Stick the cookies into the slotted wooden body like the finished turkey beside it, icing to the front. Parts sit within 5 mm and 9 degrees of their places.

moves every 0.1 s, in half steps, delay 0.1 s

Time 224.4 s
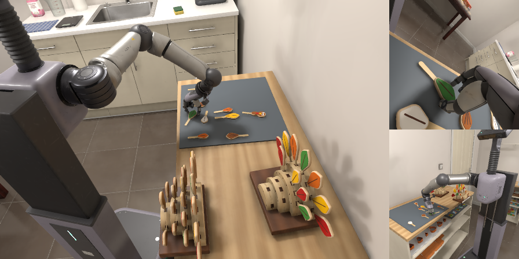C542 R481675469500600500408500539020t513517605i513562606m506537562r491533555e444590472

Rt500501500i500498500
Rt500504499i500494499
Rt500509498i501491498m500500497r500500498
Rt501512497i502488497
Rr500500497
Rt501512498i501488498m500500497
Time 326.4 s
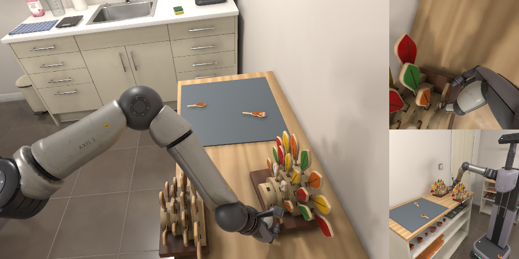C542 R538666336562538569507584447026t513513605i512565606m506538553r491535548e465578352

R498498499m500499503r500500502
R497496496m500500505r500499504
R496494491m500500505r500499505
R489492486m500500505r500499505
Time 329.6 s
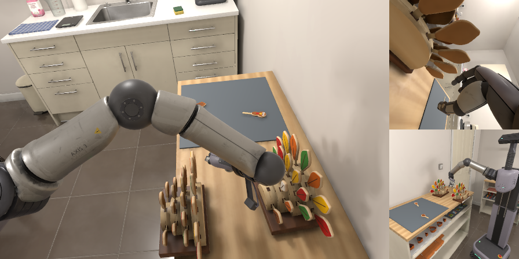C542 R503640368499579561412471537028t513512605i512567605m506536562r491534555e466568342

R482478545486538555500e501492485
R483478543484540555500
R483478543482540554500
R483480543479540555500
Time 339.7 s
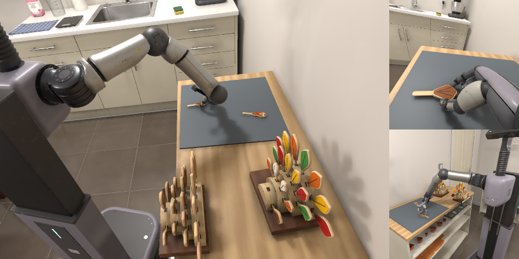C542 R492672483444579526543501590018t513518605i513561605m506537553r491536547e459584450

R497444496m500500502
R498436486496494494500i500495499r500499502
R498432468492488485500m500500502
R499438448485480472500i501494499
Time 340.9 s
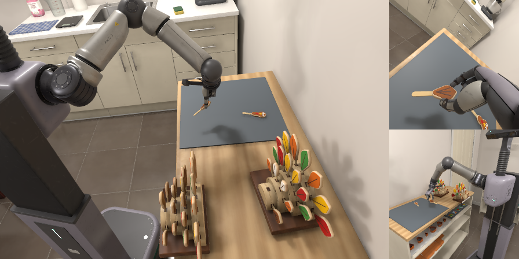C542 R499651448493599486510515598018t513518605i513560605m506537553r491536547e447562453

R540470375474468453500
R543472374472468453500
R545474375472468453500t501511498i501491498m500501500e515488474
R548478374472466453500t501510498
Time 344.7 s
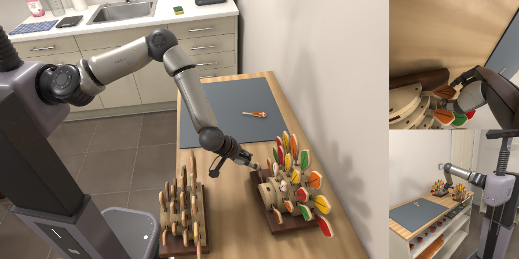C542 R532665379583546470490565575019t513518604i513561605m506537556r491535549e470577422

R498502495t500501500i500499500
R498502499t500499500i500501500
Rt500498500i500502500
Rt500497500i500503500
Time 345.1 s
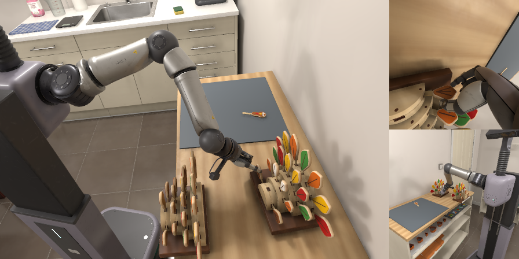C542 R532665378583546470490565575021t513516604i513562605m506537556r491535549e470578421

Rt500496500i500503500
Rt500497500
Rm500500501r500500501
Ri500501500m500499503r500499503
R496498504m500499504r500499504
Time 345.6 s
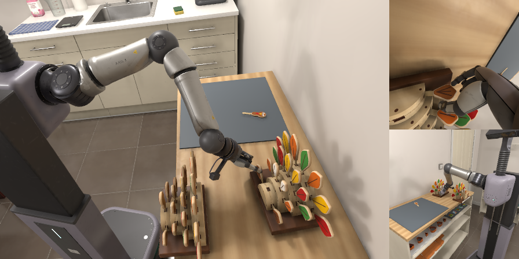C542 R532665378583546470490565575026t513513604i513565605m506537557r491535550e470578421

R494496508m500500504r500499504
R485494512m500500504r500500503e496488504
R475492514r500500502
R469492509
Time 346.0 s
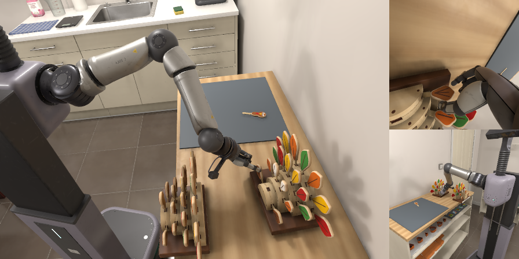C542 R530665380583546470490565575026t513513604i513566605m506537562r491534554e469576422

R462490504r500500501
R453486496
R442474495
R434450494
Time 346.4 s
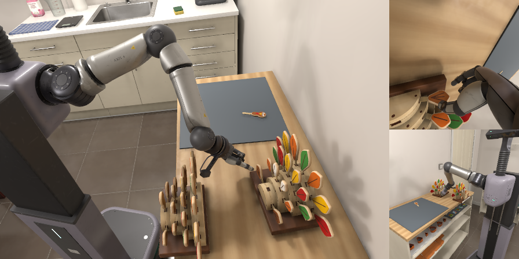C542 R523663380583546470490565575026t513513604i513566605m506537562r491534555e468574425

R432424493
R439398492
R447378494e460444545
R462364496
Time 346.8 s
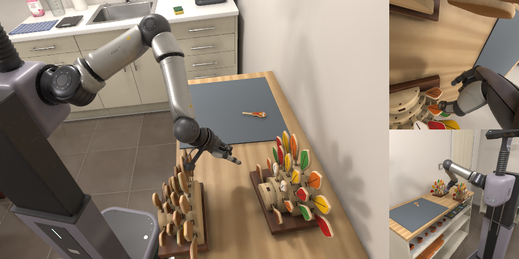C542 R514649378584547471490565575026t513513604i513566605m506537562r491534555e463567432

R472358497
R485358499
R492358498
R497356501
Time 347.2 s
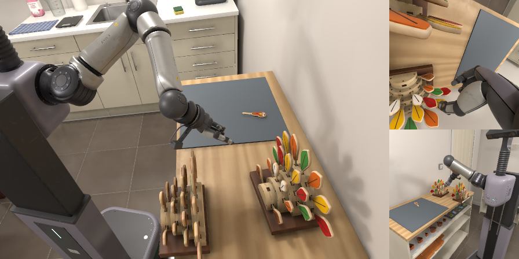C542 R510627378583547470490565575026t513513604i513566605m506537562r491534555e456559439

R502358501
R502368501500500500500
R504384502
R502408501
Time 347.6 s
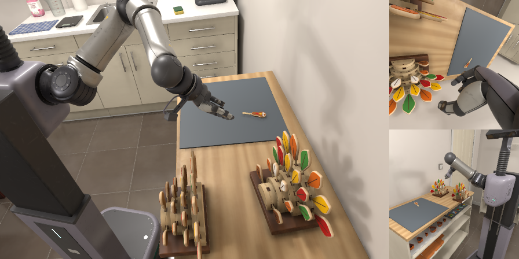C542 R511605378583547471490565575026t513513604i513566605m506537562r491534555e450555442

R502432501
R499458502
hold
hold
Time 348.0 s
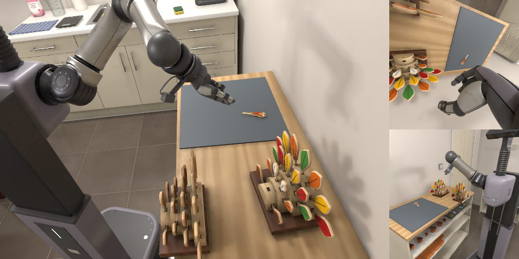C542 R511597378583547471490565575026t513513604i513566605m506537562r491534555e449553442

hold
hold
B499499501
B496493506
R498498499 B491481516
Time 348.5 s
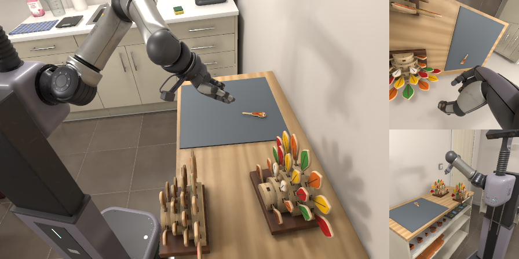C542 R511596378584547471490565575026t513513604i513566605m506537562r491534555e449553442

B485468527
B480456536
B477448542
B475444546
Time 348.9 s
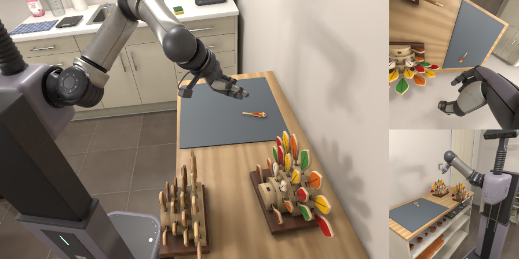C542 R525596381586546478484565574026t513513604i513566605m506537562r491534555e460553439

B476444547
B477448544
B481456537
B485467528
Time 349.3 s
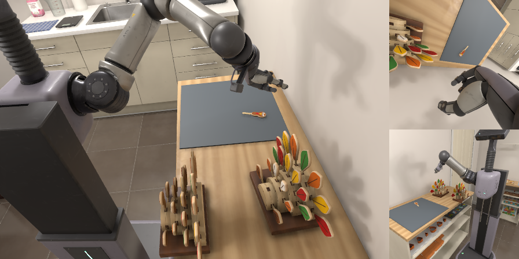C542 R548597388588547489474565571026t513513604i513566605m506537562r491534555e473553437

B491480517
hold
hold
hold
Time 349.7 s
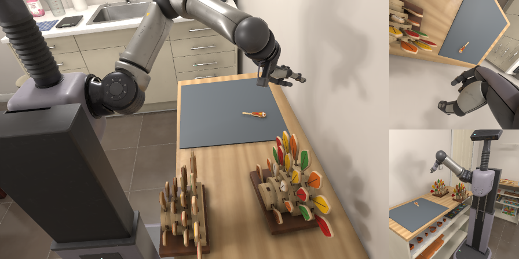C542 R554596391588547493471565570026t513513604i513566605m506537562r491534555e476553437

hold
hold
hold
hold
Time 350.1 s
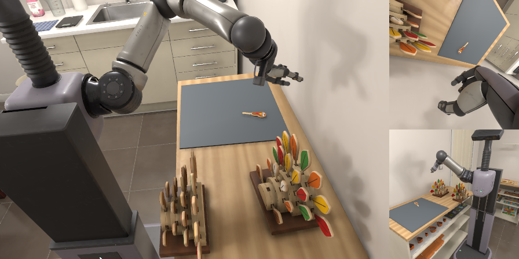C542 R554596391588547493471565570026t513513604i513566605m506537562r491534555e477553437

hold
R496508504504506506500t500499500i500501500
R498520508507512513500
R498534513511520523500
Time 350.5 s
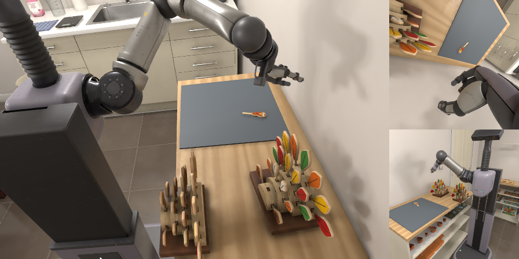C542 R553597392587548492471564571026t513513604i513566605m506537562r491534555e477553437

R498544517515526532500i500501500
R494558526521534539500
R494568535522538545500
R493576546525542548500
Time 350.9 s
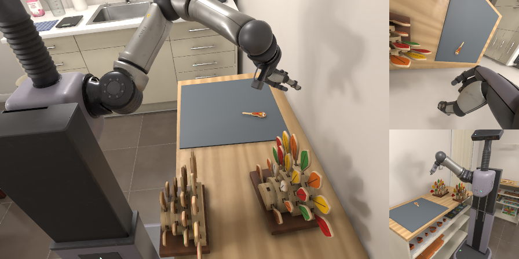C542 R553605394576564485472552581027t513512604i513567605m506537562r491534555e479556438

R491580554524542550500
R491584563526542551500
R492586570525542548500
R492588579525542548500
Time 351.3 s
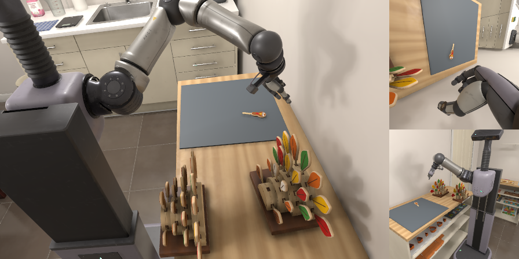C542 R551619403551584480480534592027t513512604i513567605m506537562r491534555e482559438

R492588583525542548500
R492588588527542549500
R495586589526544551500
R496584592526544551500
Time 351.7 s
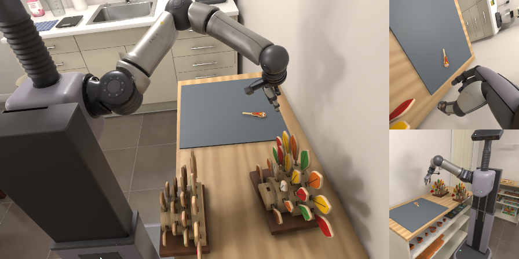C542 R549634417522596484496517598027t513512604i513567605m506537562r491534555e486564438

R498580593526542551500
R501576592527542549500
R503572591525542548500
R508566587525544548500
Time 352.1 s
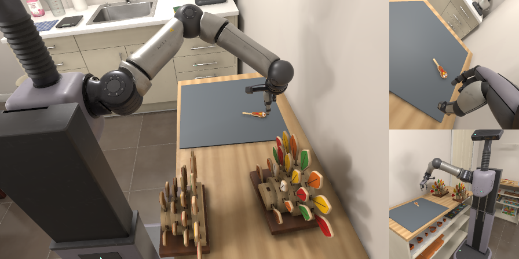C542 R549648432491600497517505598027t513512604i513567605m506537562r491534555e492570435

R510562583525544548500
R514554579525544548500
R517548573525542548500
R518540563525538544500
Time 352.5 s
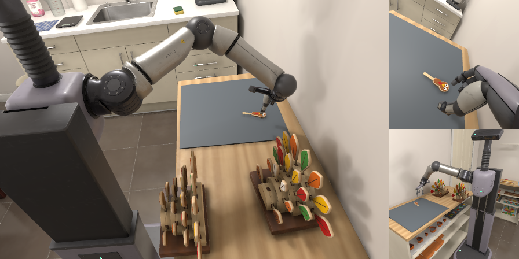C542 R550658446466593515539500592027t513512604i513567605m506537562r491534555e499579430

R519534552521534538500
R515530541517526529500
R511528532512520521500
R506520519
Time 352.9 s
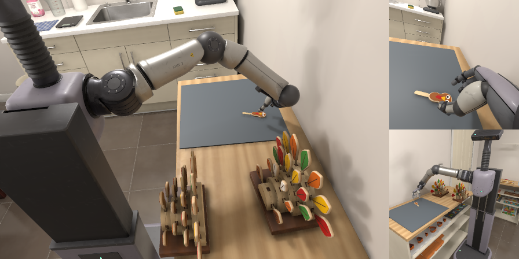C542 R552663455451581532555500584027t513512604i513567605m506537562r491534555e503586424

hold
R498502504
hold
hold
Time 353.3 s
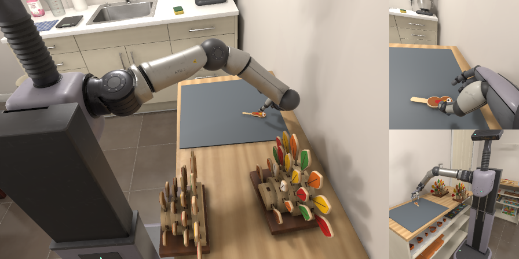C542 R553665457450579536558500581027t513512604i513567605m506537562r491534555e504588423

hold
R497518496
R496536494
R496546491
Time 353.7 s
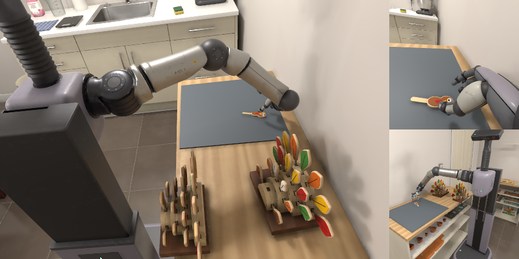C542 R553668457450579536558500581027t513512604i513567605m506537562r491534555e505590423

R496542494
R497532496
R498522499
R498512499
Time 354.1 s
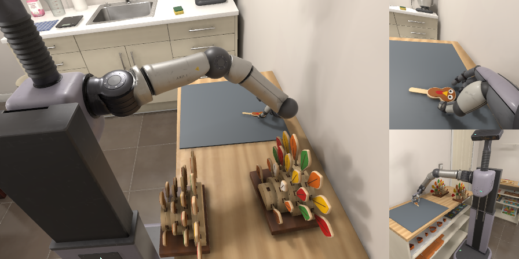C542 R553674456450579536558500581027t513512604i513567605m506537562r491534555e506594420

R498506499
hold
hold
hold
Rt500504500i500496500
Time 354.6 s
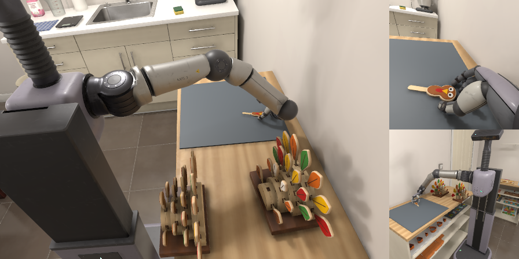C542 R553675456450579536558500581027t513512604i513567605m506537562r491534555e506595420

Rt500505500i500495500
hold
Rt500504500i500495500
Rt499504500i500495500
Ri500495500
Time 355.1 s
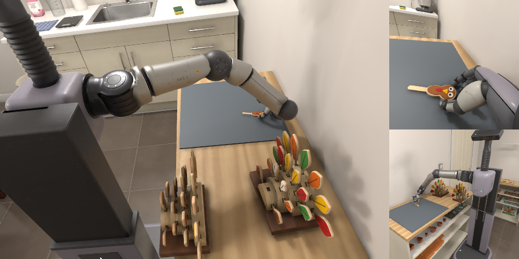C542 R553675456450579536558500581020t513517604i513563606m506537562r491534555e506595420

Rt499502500i500497500
Rt500506499i501493499m500500499r500500499
Rt500510498i501489497m500500497r500500497
Rt500511498i501488497
Rt500512497i501488497m500500497
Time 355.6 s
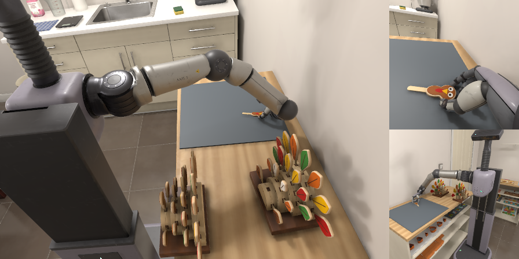C542 R553675456450579536558500581018t513517604i513561605m506537560r491534554e506595420

Rm500500497r500500498
Rt500512498r500500498
Rt500508499i501492499m500500497r500500498
Rt500509498i501491498r500500498
Rt500511498i501490498m500500497r500501498
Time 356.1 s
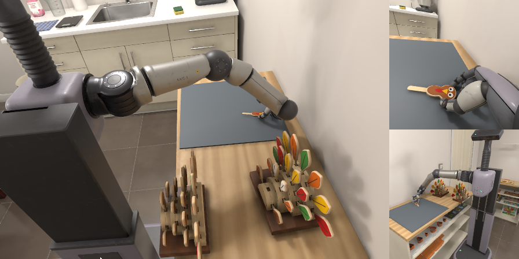C542 R553675456450579536558500581018t513518604i513561605m506537555r491534550e506595420

Rt500510498i501490498r500501498
R497496501t500505499i500495499m500501498
R497490501m500501500
R497478501m500500501
R497462501t500506499m500500502r500500501e495470506
R496436500e493454514
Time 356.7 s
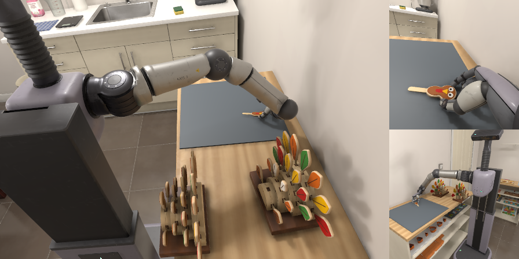C542 R553673456450579536558500581019t513517604i513561605m506537554r491535548e505593421

R496404500e483434525
R497378501e476422530
R498364499e470418529
R498358499t500508499i501493499e468420524
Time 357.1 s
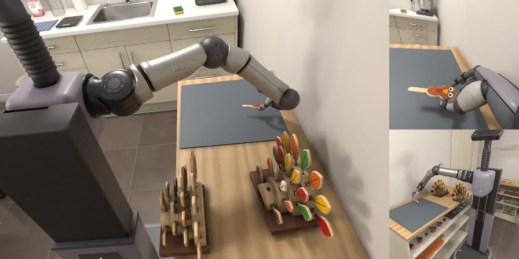C542 R553659456450579536558500581019t513517604i513561605m506537556r491535549e502581425

R498358499t500509499i501491499m500500499r500500499
R498358499t500510498i501490498m500500498r500501499
R498360499t501511498i501489498r500501498
R496360500t501512497i501488497
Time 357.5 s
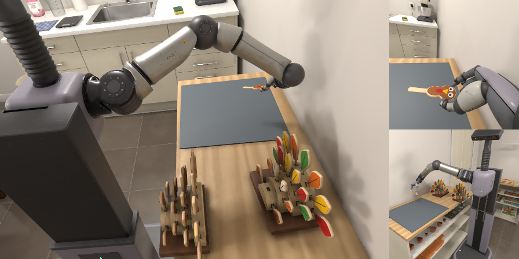C542 R553636456450579536558500581019t513518604i512561605m506537554r491535548e496569429

R496360500m500500499
R496382500
R498424499t501512498
R498464499t501511498i502490498
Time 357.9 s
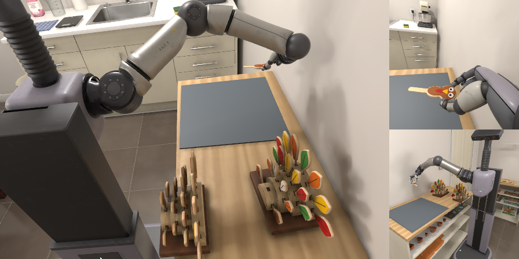C542 R553615456450579536558500581018t513518604i512560605m506537553r491536547e492562429

Rt501507499i502493499
Rt500506499i501495499m500500501r500500501
Rm500500502
Rr500499502
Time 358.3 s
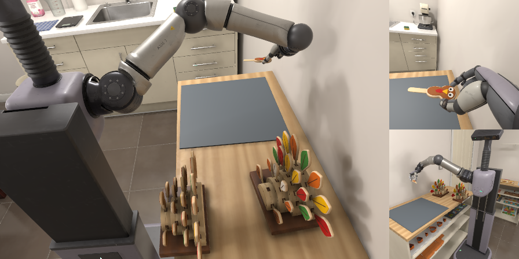C542 R553613456450579536558500581019t513518604i513561605m506537553r491536548e492561429

Rt501506499m500500502
B498501499
B490505494
B480511488
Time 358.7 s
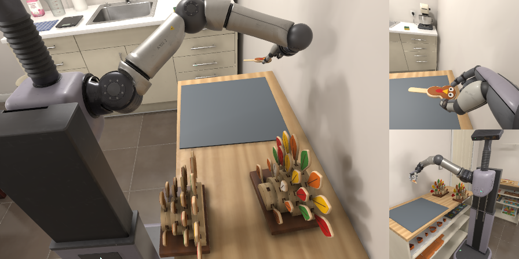C542 R553613456450579536558500581019t513518604i512561605m506537556r491535549e491561427

B469516482
R493492487501500498500 B459521478
B451525473
B446528469
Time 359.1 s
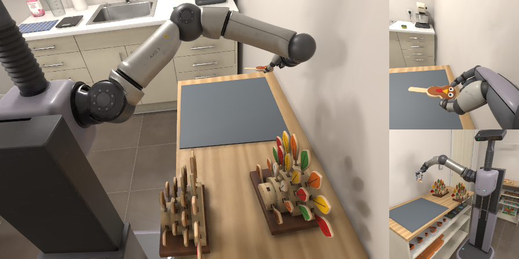C542 R550613433452579538563500578019t513518604i512561605m506537556r491535549e486561405

B443530467
B441531467
B441531467
B443530467
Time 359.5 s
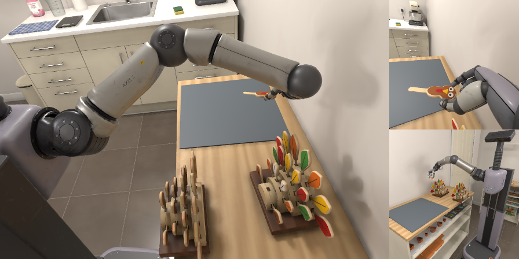C542 R542613394456579543570500572019t513518604i512561605m506537556r491535549e476561372

B448527470
R498500504 B455523474
B463519479
B472514484
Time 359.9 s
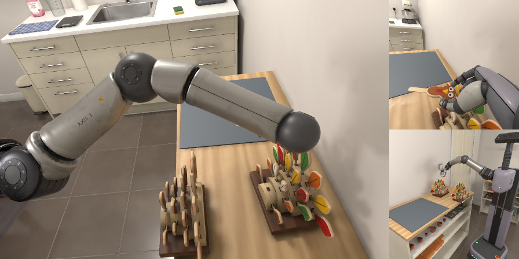C542 R532613360460579547576500565019t513518604i512561605m506537556r491535549e466561346

B483509490
hold
hold
hold
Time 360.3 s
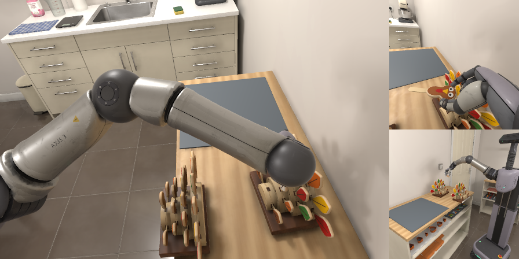C542 R528613351461579548577500564019t513518604i512561605m506537556r491535549e463562341

hold
hold
hold
hold
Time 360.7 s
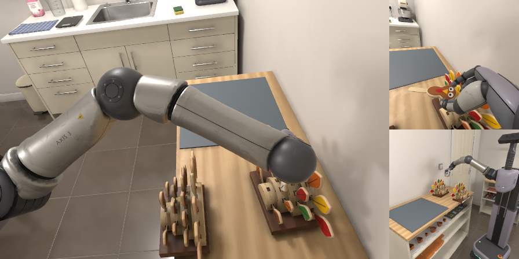C542 R529613351461579547577500564019t513518604i512561605m506537556r491535549e463561341

hold
R497484501500498496500
R496468500498496490500
R494464499495492475500
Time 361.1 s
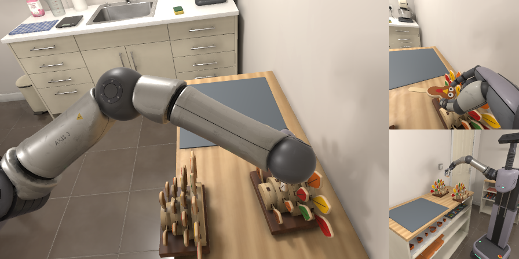C542 R529612351462579547577499564019t513518604i512561605m506537556r491535549e462560341

R492470498492488462500
R493484501489484450500
R493494501488480443500
R493504501487478437500
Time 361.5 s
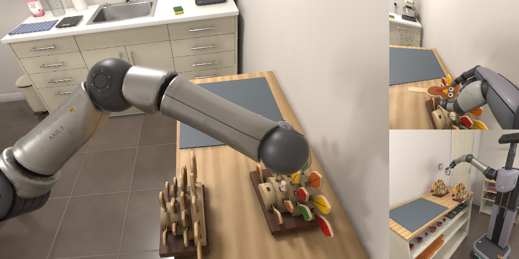C542 R529608351476588541571487569019t513518604i512561605m506537556r491535549e458556345

R493510501488478436500
R492516503488478436500
R493522505486478435500
R492528507486478435500
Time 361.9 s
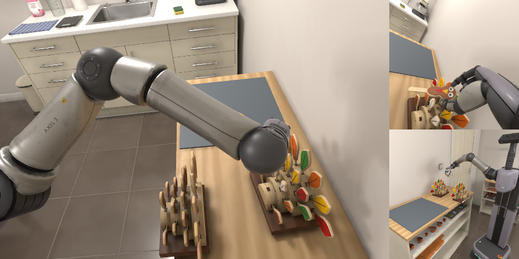C542 R529610351504594534554469578019t513518604i512561605m506537556r491535549e454554349

R493534510486478435500
R494538508485478436500
R495542511485476436500
R495546511486476435500
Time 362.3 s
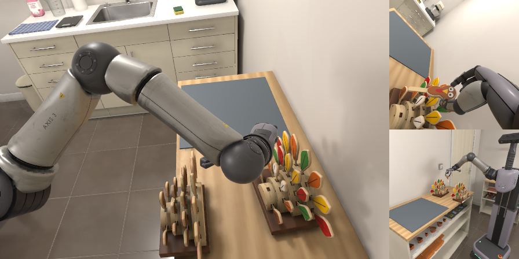C542 R529616352534590529531460586019t513518604i512561605m506537556r491535549e452554353

R496550512486476435500t499506499
R496554512488478436500
R498558513488478436500
R504566515488480443500
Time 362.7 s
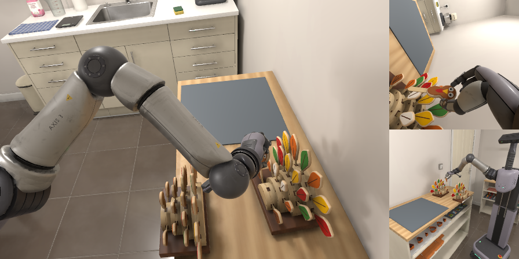C542 R530624354560575529505461592019t512518604i512561605m506537556r491535549e455559354

R511572514490484453500
R517572511494490468500
R519564507
R516550504
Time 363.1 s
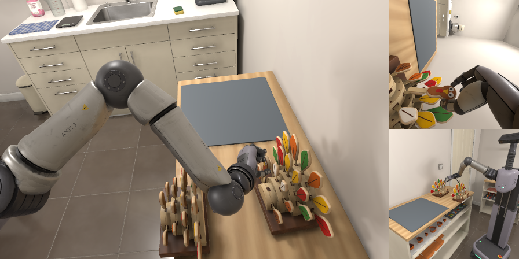C542 R532635356574560531488466593019t512518604i512561605m506537556r491535549e461567353

R513536502
R506520501
hold
R500502500
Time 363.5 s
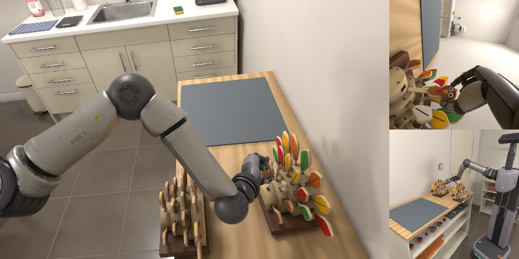C542 R535641357575558531487467593019t512518604i512561605m506537556r491535549e463571351

hold
Rt502506499
hold
R497500501
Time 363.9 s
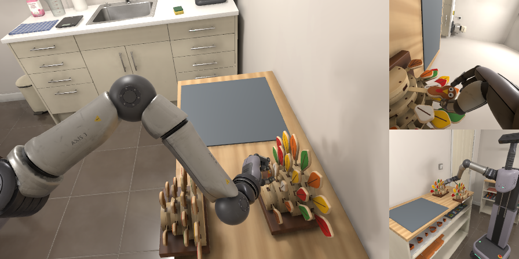C542 R535641357575558531487467593019t513518604i512561605m506537556r491535549e463571351

R497504501501500503500
R497508501
R497512501
R497510501
